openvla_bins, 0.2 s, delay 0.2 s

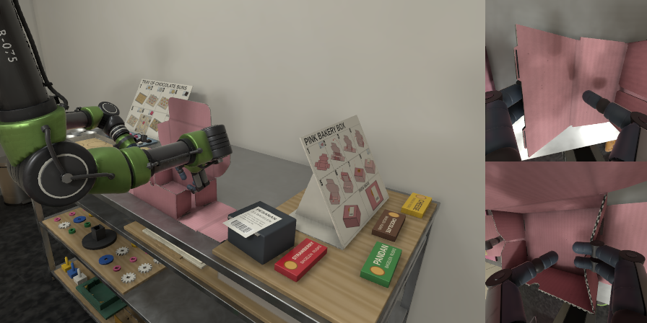R -161 64 928, -19 67 72, 74 58 -34, 20, tips 0 -19 130, 12 17 131, -12 18 130. L -371 50 1117, 24 91 34, 71 7 -70, 44, tips 0 31 129, 12 -30 131, -12 -30 131. Base. Camera 463, 2 -94 -35

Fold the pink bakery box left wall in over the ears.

128 128 128 128 128 128 59 128 128 128 128 128 128 128 128 128 138 113 114 128 129 129 90 128 128 128 128 128 128 128 128 128 128 128 128
